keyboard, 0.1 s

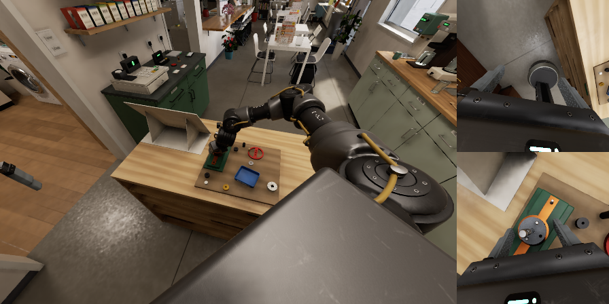R -59 626 558, -24 87 44, 88 0 47, 80. L -542 350 154, 0 100 0, 82 0 57, 110. Head -35 49. Camera 710, 0 76 65, 100 0 0

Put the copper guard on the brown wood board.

R> f3
